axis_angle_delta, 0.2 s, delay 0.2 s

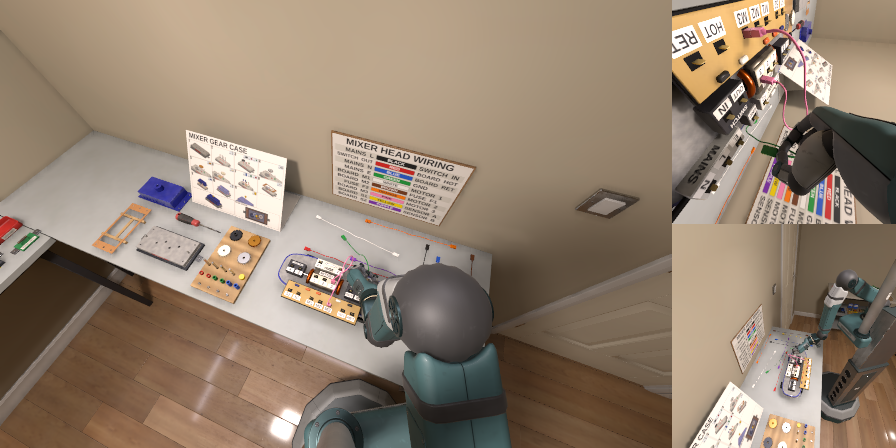R 95 539 157, 56 58 -60, -71 70 2, 0, tips 18 40 107, 19 51 109, 7 45 62. Base. Head 82 58. Camera -50 242 930, 7 52 -85, 99 -14 0

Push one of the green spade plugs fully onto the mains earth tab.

position: 0.0 -0.1 0.4; rotation: 0.21 -0.64 -0.74 0.1; thumb: 0.2 1.5 -1.0; index: 0.3 -1.4 -1.0; middle: 0.0 0.1 0.0
